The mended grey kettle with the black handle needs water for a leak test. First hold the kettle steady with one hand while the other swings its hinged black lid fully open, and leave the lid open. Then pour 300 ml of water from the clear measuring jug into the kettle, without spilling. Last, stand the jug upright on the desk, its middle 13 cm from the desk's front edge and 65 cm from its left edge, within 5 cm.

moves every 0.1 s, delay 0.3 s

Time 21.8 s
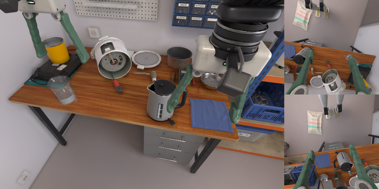C545 R532569304500600500402500520124e600484279 L441559346500600500402500520124e386478300

hold
R501501501500501500500 L500501501501500500500
R501503503499502501500e502498498 L501503502502501499500
R504508508498505503500e507499496 L504511505505502496500
R507513514497510506500e513501494 L507519510509504493500
R510520522495515508500e520512499 L510528515513505490500
R512525528494518510500e525525505 L514534519517506487500e459540501
R514529531493520512500e529535507 L518538521520507485500e456557505
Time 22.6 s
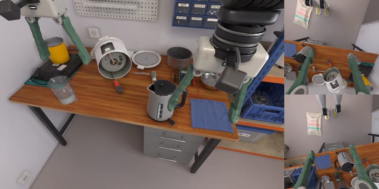C545 R533572306497600498403498526124e601483278 L442563348504600505403502522124e383479300

R515529533493521512500 L519538523521506484500e459561502
R515529533493521512500 L521537522521505484500
R515529533494521512500 L524536520521505485500
R515529534494522512500 L528534518522504486500
R516530535494522512460 L531532517521503486460
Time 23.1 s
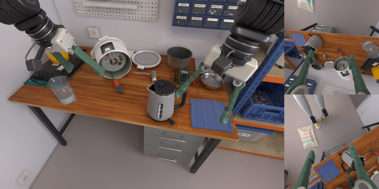C545 R540586321476596490420486558124e613496280 L451581358529589535408516536124e364502301

R516530536494521511460 L533529516520502488460
R515529536494520511460 L533525514518501490460e503539511
R514528537495520511500 L535521510517500492460e512536516
R515529537495521511460 L537518508516499494460e520539520
R516529537495521511460 L540515507515498496460e528540524
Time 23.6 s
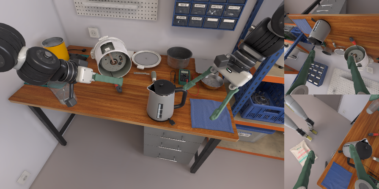C545 R548601340452587492453481586121e623517282 L467598368549562561415520548110e357526302

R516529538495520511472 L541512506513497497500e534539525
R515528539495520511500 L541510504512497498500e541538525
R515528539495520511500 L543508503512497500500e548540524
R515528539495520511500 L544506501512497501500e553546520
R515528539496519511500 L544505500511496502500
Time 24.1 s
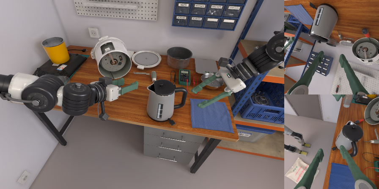C545 R556617360434575504491486599060e625536284 L487606372551541576414515549051e369545314

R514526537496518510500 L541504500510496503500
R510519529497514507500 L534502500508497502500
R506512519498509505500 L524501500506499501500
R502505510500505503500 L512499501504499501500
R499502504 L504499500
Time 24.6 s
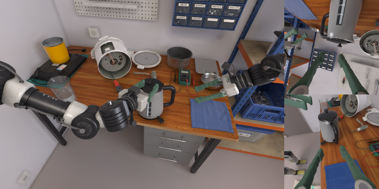C545 R565632379425563521526498597060e616554288 L509609372544528585411503546050e397563324

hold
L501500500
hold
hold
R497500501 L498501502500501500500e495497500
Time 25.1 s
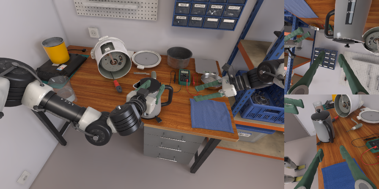C545 R566634383425560526532500595060e612558290 L513609372543525587410500544050e409566327

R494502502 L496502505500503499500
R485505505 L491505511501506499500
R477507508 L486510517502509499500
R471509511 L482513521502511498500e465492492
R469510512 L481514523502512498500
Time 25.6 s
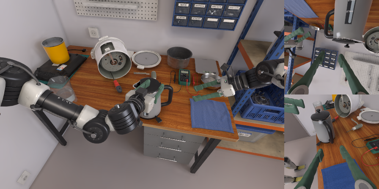C545 R564635384425560526532500595060e611558290 L512610374546524586412500547050e406565327

R468511511 L482514523502513498500
R470511511500500500500 L484514522501512499500
R472510511 L491510519501509499500
R474511510 L499507517501505500500
R479512509500500500500 L507506514e510500504
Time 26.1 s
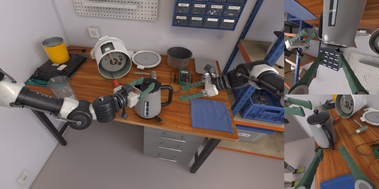C545 R550639389424561525532500595060e597562295 L505616384561519577422500562050e390563322

R484511508 L511503513500501500500e514499506
R487510507 L510502510
R489509503e497514495 L506502506
R492505501e501508497 L503500503
R495502500e502503498 L501500501
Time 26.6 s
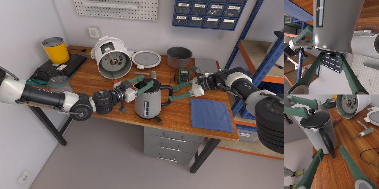C545 R537645394425561524531500595060e578570297 L505620394568518571428500569050e391562323

hold
hold
hold
R500500500500500500460 L500500500500500500460
R500500500500500500460 L500500500500500500460
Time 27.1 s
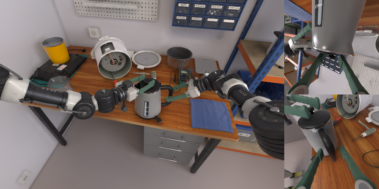C545 R534647394425561525531500595060e577574296 L506620395568518571428500569050e393562324

R501500500500500500460 L500500500500500500460
R501500500500500500460 L500500500500500500460
R500500500500500500460 L500500500500500500463
hold
hold
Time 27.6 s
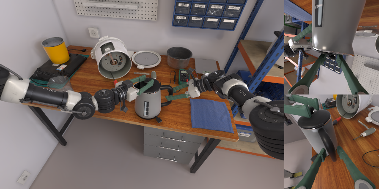C545 R534647394424561525531500595033e577574296 L506620395568518571428500569031e393562324

hold
hold
hold
Le497505498
Re500501500 Le493513494
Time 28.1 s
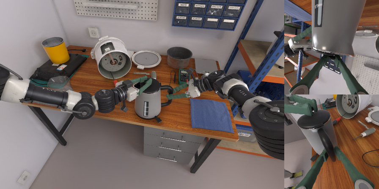C545 R534647394424561525531500595021e577574296 L506620395568518571428500569016e393562324

Le490518491
Re496502500 Le490520489
Le491520489
L500500499e492520489
Re498502500 Le493520489
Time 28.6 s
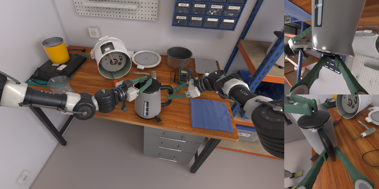C545 R534647394425561525531500595021e578573296 L506620395568518571428500569016e391567321

Le494520488
Le495520488
Re498501500 Le496520488
Le497520487
Le498520487
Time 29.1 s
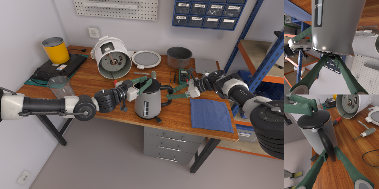C545 R534647394425561525531500595021e577574296 L506620395568518571428500569016e387577315

Le499520487
Re497502500 Le500520487
Le501520486
Le502520486
Re499500500 Le503520486
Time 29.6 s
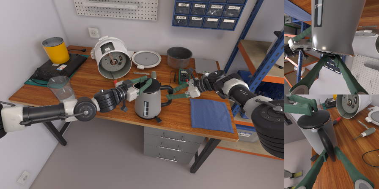C545 R534647394425561525531500595021e578573296 L506620395568518571428500569016e386588309

Le504520486
Re497502500 Le506519486
Le507519485
L500500499e508519485
Re500500500 Le509519485
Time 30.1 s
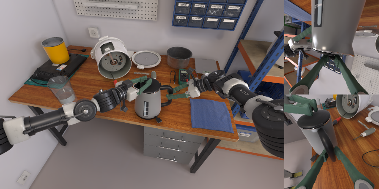C545 R534647394425561525531500595021e578573296 L506620395568518571428500569016e387598302

Le510519485
Re497502500 L500500499e512519484
Le513518484
L500499499e515518484
Re500500500 Le516517485
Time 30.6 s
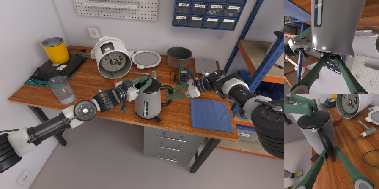C545 R534647394425561525531500595021e578573296 L506620395568518571428500569016e391608294

L501499499e517517485
Re498502500 Le519516485
L501499499e520515485
Re496502499 Le521514485
Le523513485
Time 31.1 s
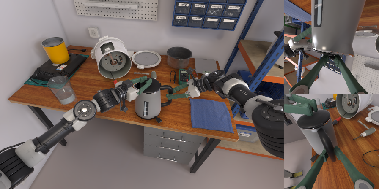C545 R534647394425561525531500595021e578573296 L506620395568518571428499569016e399617286

L500499499500500500500e518509489
L501498500500500501500e509504497
Re496502500 L502496500500500506500
L504493500500500512500
L504489500500500516500
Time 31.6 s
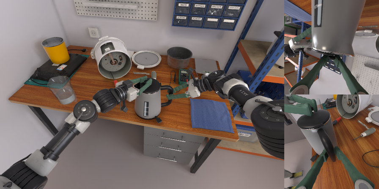C545 R534647394424561525531500595021e578573296 L506620395568518571428499569016e410624279

L504487501500499518500
L506487501501500520500
L506485501501500521500
L505486501501500521500
L508489499500500520500
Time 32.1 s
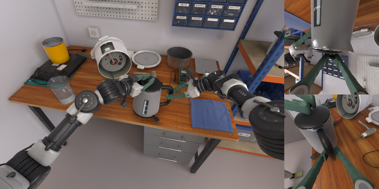C545 R533647394424560525531501595021e577574295 L509617394562535571430483569016e411620285

L509492500499499519500
L509492501499500519500
L509493501499500519500
L510493500499500518500
L511494500499500518500
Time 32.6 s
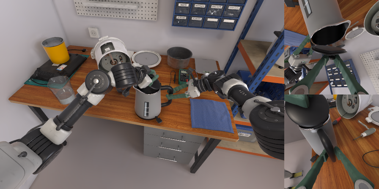C545 R534647394424561525531500595020e577574296 L513612395544555571442457569015e419610300

L511495500500500519500
L512496500500501519500
L512496500499501519500
L512497499499501519500
L512498499500501519500
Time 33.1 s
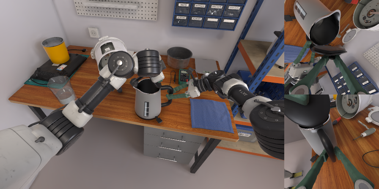C545 R534647394424561525531500595020e577574296 L519610395521568570461440570015e436600309

L512499499499501518500
L511499499499501516500
L508499499500501512500
L504499499500500508500
hold
